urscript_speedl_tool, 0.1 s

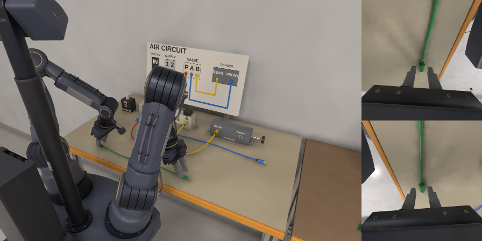R 2 694 722, 34 92 -18, 47 0 88, 28. L -381 694 924, -35 92 17, -46 -1 -89, 28. Base. Camera 728, 0 53 85, 100 1 0

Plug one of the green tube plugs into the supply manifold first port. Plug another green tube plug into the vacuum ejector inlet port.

speedl(in_tool([-0.005, -0.002, 0.055, 0.00, 0.00, 0.00]), a=5) # right
rq_move(189) # right
speedl(in_tool([0.000, 0.000, 0.052, 0.00, 0.00, 0.00]), a=5) # left
rq_move(189) # left
set_base([0.000, 0.000, 0.00])
